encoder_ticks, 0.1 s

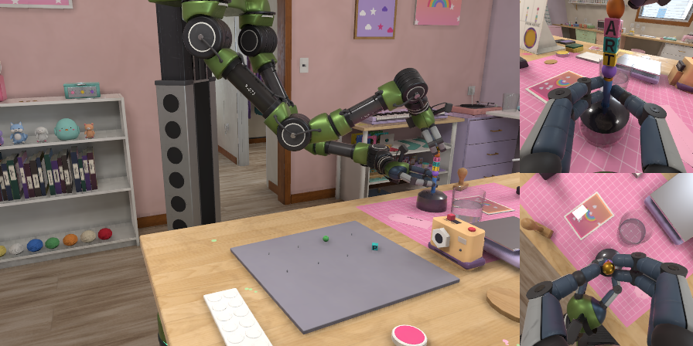R joints -7 38 82 38 -91 93, 750 -72 176, 46 2 -89, 8 -100 2, 14, tips 0 -16 130, 12 16 131, -12 15 131. L joints -15 21 65 86 -50 5, 741 -72 81, 90 -42 -14, -43 -90 0, 7, tips 0 13 145, 12 -11 146, -12 -10 146. Torso joints 551. Base. Camera 635 -1369 467, -31 91 -28, 95 32 -2
1964,2478,2982,2478,1016,3106,14,0,-16,130,12,16,131,-12,15,131,1874,2284,2790,3022,1479,2102,7,0,13,145,12,-11,146,-12,-10,146,551,0,0,2048

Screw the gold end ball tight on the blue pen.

2008,2556,2838,2610,835,2831,14,0,-16,130,12,16,131,-12,15,131,1873,2284,2789,3023,1479,2101,0,0,4,142,12,-4,144,-12,0,142,551,0,0,2048
